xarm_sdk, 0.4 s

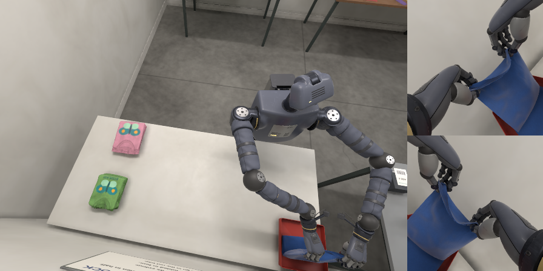R 701 98 248, 50 0 -86, 85 20 49, 0, tips 15 44 123, 21 57 125, 4 57 125, -13 53 122, -27 55 110. L 724 234 246, 47 -18 -86, -72 48 -50, 0, tips 16 -43 122, 21 -57 125, 4 -58 124, -12 -55 122, -28 -56 109. Base. Camera 559 -423 1298, -42 1 -91, 0 100 1
right.set_servo_cartesian([700.7, 97.7, 247.7, 150.3, 5.7, 100.3])
right.set_gripper_position(0)
right.move_thumb(15.5, 43.9, 122.8)
right.move_index(21.1, 57.5, 125.2)
right.move_middle(4.4, 56.9, 124.6)
right.move_ring(-12.6, 53.0, 121.9)
right.move_little(-27.3, 54.9, 109.6)
left.set_servo_cartesian([724.1, 233.6, 246.2, -150.0, 5.5, -120.3])
left.set_gripper_position(0)
left.move_thumb(15.7, -43.2, 121.8)
left.move_index(20.8, -57.4, 124.6)
left.move_middle(4.1, -58.3, 124.2)
left.move_ring(-12.4, -54.6, 121.7)
left.move_little(-28.0, -56.0, 109.4)
base.move(0.0, 0.0, 0.0)

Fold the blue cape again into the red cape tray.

right.set_servo_cartesian([699.9, 97.1, 247.6, 150.3, 5.7, 100.3])
right.move_thumb(16.6, 52.2, 119.4)
right.move_index(20.5, 49.6, 122.3)
right.move_middle(4.1, 55.2, 123.7)
right.move_ring(-12.6, 53.7, 121.9)
right.move_little(-27.2, 55.3, 109.6)
left.set_servo_cartesian([723.8, 233.5, 246.8, -150.0, 5.5, -120.3])
left.move_thumb(16.2, -48.4, 119.9)
left.move_index(20.5, -51.6, 122.6)
left.move_middle(4.1, -57.6, 124.2)
left.move_ring(-12.4, -55.4, 121.8)
base.move(-0.2, 0.0, 0.0)
